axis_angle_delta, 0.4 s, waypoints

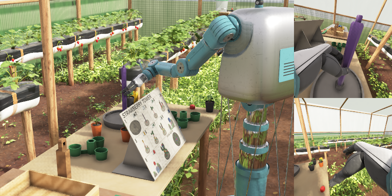R 414 -204 1052, 34 69 -64, 93 -18 31, 96, tips 15 -12 123, 21 106 124, 4 106 125. L 559 418 923, 50 60 -62, 76 -65 -1, 20, tips 15 -29 124, 21 -64 125, 4 -64 125. Base. Camera -1128 1547 1520, 76 -58 -30, -60 -80 0

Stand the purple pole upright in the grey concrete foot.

right position: 0.0 0.0 0.0
left position: 0.0 -0.1 -1.0; gripper: 0.5; thumb: 0.1 -1.3 -0.4; index: 0.0 0.8 -0.2; middle: 0.0 0.6 -0.2
